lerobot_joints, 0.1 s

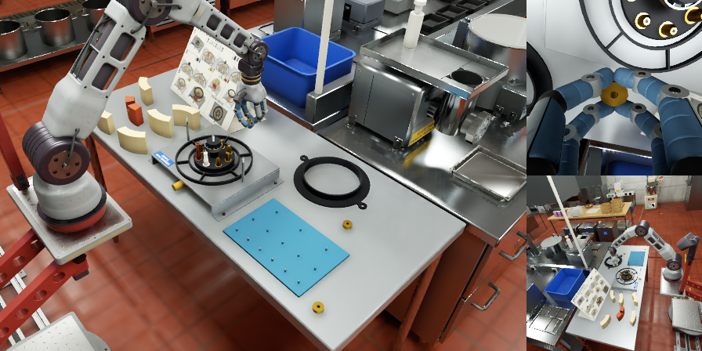R joints 4 36 95 0 49 -114, 864 -43 170, 1 0 -100, -33 94 0, 0, tips 19 -7 145, 18 7 144, -18 7 144, -18 -7 145. Torso joints 432. Base. Camera 31 -988 1012, 52 55 -65, 74 -67 3
{"j1.pos": 4.3, "j2.pos": 35.5, "j3.pos": 94.6, "j4.pos": 0.2, "j5.pos": 49.4, "j6.pos": -113.6, "grip.pos": 0, "thumb_x.pos": 18.9, "thumb_y.pos": -6.8, "thumb_z.pos": 144.5, "index_x.pos": 18.4, "index_y.pos": 7.1, "index_z.pos": 144.5, "middle_x.pos": -18.4, "middle_y.pos": 6.6, "middle_z.pos": 144.2, "ring_x.pos": -18.4, "ring_y.pos": -6.6, "ring_z.pos": 144.5, "t1.pos": 432.0, "forward.pos": 0.0, "left.pos": 0.0, "turn_left.pos": 0.0}

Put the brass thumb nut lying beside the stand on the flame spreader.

{"j1.pos": 3.0, "j2.pos": 29.9, "j3.pos": 102.1, "j4.pos": -0.2, "j5.pos": 48.0, "j6.pos": -131.1, "grip.pos": 0, "thumb_x.pos": 18.1, "thumb_y.pos": -1.1, "thumb_z.pos": 141.9, "index_x.pos": 18.4, "index_y.pos": -2.9, "index_z.pos": 139.5, "middle_x.pos": -18.4, "middle_y.pos": -3.4, "middle_z.pos": 139.2, "ring_x.pos": -18.4, "ring_y.pos": 3.4, "ring_z.pos": 139.5, "t1.pos": 431.9, "forward.pos": 0.0, "left.pos": 0.1, "turn_left.pos": 0.0}
